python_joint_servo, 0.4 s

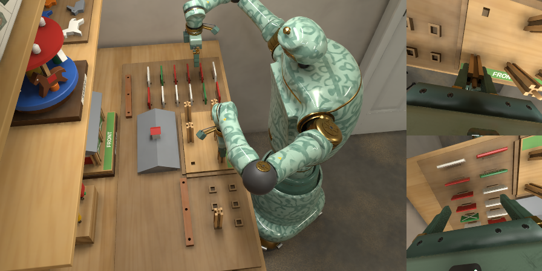R joints 130 62 -101 113 -114 121 -171, 444 -304 197, 0 0 -100, 0 100 0, 110. L joints 122 38 -106 127 129 -93 114, 387 133 100, 0 0 -100, -1 -100 0, 25. Torso joints 260. Base. Camera 540 874 1193, -7 -60 -80, -99 11 0
right.servo_j([2.270, 1.090, -1.771, 1.968, -1.988, 2.116, -2.991])
right.gripper.move(0.110)
left.servo_j([2.122, 0.663, -1.854, 2.225, 2.246, -1.628, 1.984])
left.gripper.move(0.025)
torso.move(0.260)
base.move(0.000, 0.000, 0.000)

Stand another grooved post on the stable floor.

left.servo_j([2.121, 0.662, -1.855, 2.224, 2.244, -1.628, 1.983])
left.gripper.move(0.050)
